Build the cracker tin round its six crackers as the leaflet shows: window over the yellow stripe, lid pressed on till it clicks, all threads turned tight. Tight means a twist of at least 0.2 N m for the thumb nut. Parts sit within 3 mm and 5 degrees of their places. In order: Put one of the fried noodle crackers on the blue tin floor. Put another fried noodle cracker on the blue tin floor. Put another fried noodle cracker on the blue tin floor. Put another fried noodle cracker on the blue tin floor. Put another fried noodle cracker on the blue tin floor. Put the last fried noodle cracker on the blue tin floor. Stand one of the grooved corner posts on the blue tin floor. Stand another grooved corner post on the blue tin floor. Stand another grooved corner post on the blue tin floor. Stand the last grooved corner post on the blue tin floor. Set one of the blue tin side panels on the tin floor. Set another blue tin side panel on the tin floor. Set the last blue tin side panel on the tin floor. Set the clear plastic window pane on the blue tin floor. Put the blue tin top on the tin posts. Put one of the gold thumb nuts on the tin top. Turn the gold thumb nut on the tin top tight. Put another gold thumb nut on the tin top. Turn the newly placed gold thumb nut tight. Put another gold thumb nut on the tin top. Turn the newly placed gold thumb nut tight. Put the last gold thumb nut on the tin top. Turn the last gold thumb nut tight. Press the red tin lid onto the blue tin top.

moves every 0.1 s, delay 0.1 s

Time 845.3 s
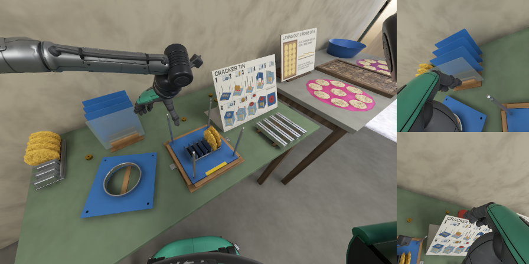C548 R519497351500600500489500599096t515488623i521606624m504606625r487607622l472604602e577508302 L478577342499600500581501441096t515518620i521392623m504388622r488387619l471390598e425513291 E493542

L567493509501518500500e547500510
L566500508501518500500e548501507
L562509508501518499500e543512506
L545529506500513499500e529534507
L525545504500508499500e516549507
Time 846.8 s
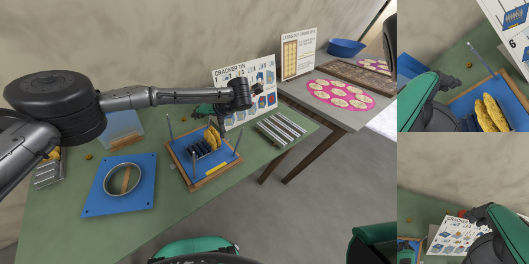C548 R519497351500600500489500599096t515488623i521606624m504606625r487607622l472604602e577508302 L515595346500600501556501417096t515518620i521392623m504388622r488387619l471390598e448536296 E493542

L499530500e499534496
L499533500e501535494
L499533500500500500500e502532493
L500530499e503528492
L500526500e503522493
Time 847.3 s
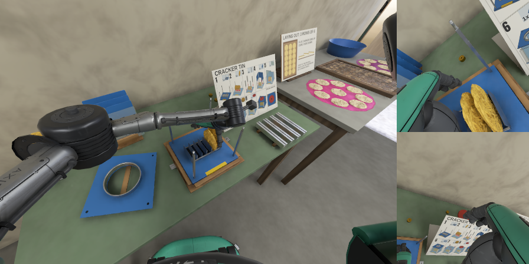C548 R519497351500600500489500599096t515488623i521606624m504606625r487607622l472604602e577508302 L514611346500600501555501416096t515518620i521392623m504388622r488387619l471390598e449552293 E493542

L500517500
L500508500
hold
L500500499i500496497
Li501495496
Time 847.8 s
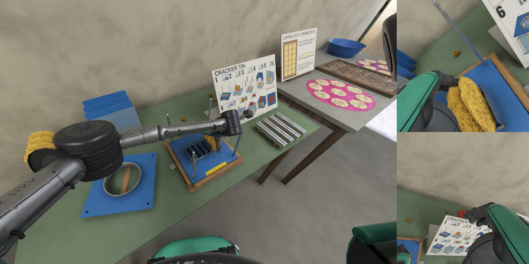C548 R519497351500600500489500599096t515488623i521606624m504606625r487607622l472604602e577508302 L515617346500600501555501416096t515518620i521392623m504388622r488387619l471390598e449555292 E493542

Lt500497502i501501501m500502502r500505502l501507504
Lt500492504m500508503r500510503l501511507
Lt500488504i500502501m500512503r500513503l501511507
Lt500488503m500512502r500511501
Lt500501500m500507501r500506500l500502501
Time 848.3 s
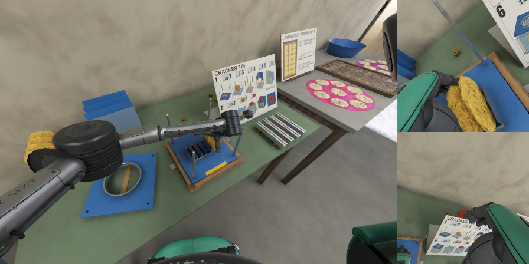C548 R519497351500600500489500599096t515488623i521606624m504606625r487607622l472604602e577508302 L515617346500600501555501416096t515512623i521392623m504397625r488398622l472401605e449555292 E493542

Lm500505500r500504500l500501500
Lt500499500i500505502m500499500r500501500l500499500
Lt500489503m499500500
Lt500485503i500506502m500501500r500499500
hold
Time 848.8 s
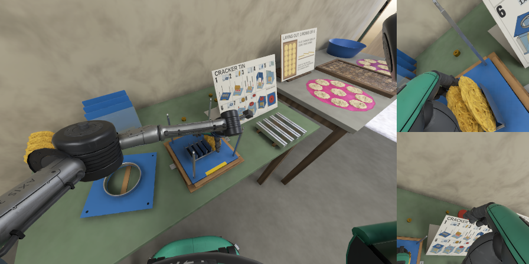C548 R519497351500600500489500599096t515488623i521606624m504606625r487607622l472604602e577508302 L514617346500600501555501416096t515509623i522393624m504403625r488403622l472402605e449555292 E493542

Lt501485504i499511503m500506500r500503500l500503501
Lt501488503i499512503r500505500l500505502
Lm500504500
hold
hold
L500498500
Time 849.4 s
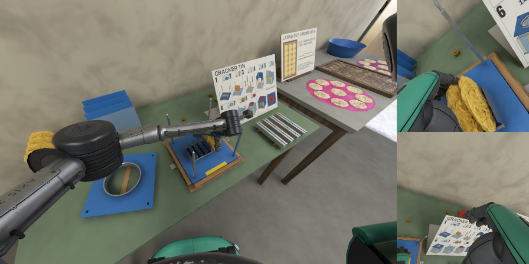C548 R519497351500600500489500599096t515488623i521606624m504606625r487607622l472604602e577508302 L514617346500600501555501416092t515508624i521395624m504408625r488407622l472406607e449555292 E493542

L501496500
L501493500
L501491500
L500492500
hold
